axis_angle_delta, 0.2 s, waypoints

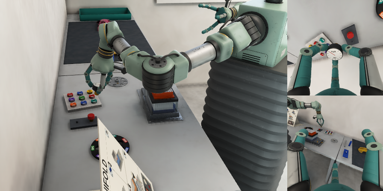R 397 -209 290, 38 92 -7, 87 -38 -30, 142, tips 0 -82 147, 71 41 147, -71 41 147. L 474 517 138, 26 9 -96, -82 55 -16, 38, tips 0 28 146, 24 -14 146, -23 -13 145. Base. Camera -301 1186 683, 54 -68 -50, -77 -64 2

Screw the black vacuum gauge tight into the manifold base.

right position: 0.0 0.0 0.0; rotation: 0.33 -0.77 -0.54 0.1
left position: -1.4 -10.7 0.6; rotation: 0.23 0.00 -0.97 18.8; gripper: 2.4; thumb: 0.0 -1.2 -0.4; index: -1.4 0.9 -0.6; middle: 1.3 0.7 -0.6
base: 0.0 0.0 0.0
